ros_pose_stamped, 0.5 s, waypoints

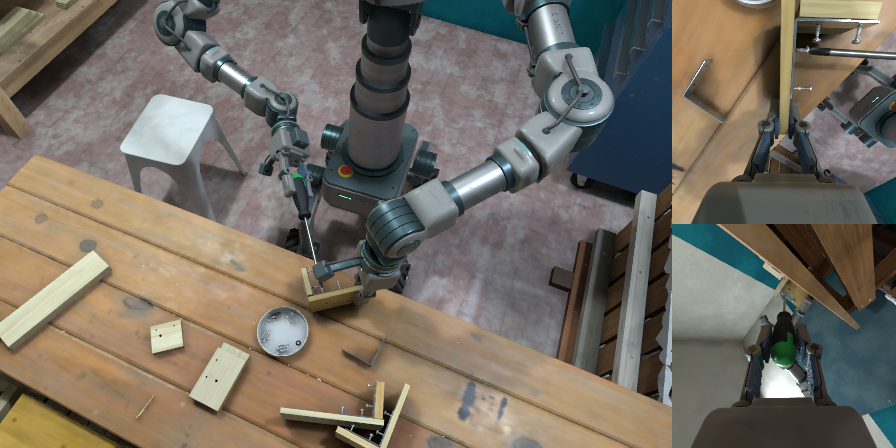R 470 -46 793, 85 52 -1, -40 65 -64, 30. L 627 137 777, 9 -14 -99, -84 -55 0, 8. Base. Camera 962 191 1574, -49 -16 -86, -33 94 2
right_pose: {position: {x: 0.4696, y: -0.0458, z: 0.7934}, orientation: {x: -0.413, y: 0.576, z: -0.053, w: 0.703}}
right_gripper: {position: 0.0302}
left_pose: {position: {x: 0.6273, y: 0.1369, z: 0.7771}, orientation: {x: 0.877, y: -0.473, z: 0.076, w: 0.041}}
left_gripper: {position: 0.0078}
base: {forward: 0.0000, left: 0.0000, turn_left: 0.000}

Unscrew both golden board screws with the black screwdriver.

right_pose: {position: {x: 0.4723, y: -0.0445, z: 0.7979}, orientation: {x: -0.656, y: 0.253, z: -0.419, w: 0.574}}
right_gripper: {position: 0.0000}
left_pose: {position: {x: 0.6246, y: 0.1341, z: 0.7772}, orientation: {x: 0.870, y: -0.485, z: 0.075, w: 0.044}}
left_gripper: {position: 0.0000}
base: {forward: 0.0000, left: -0.0006, turn_left: 0.000}
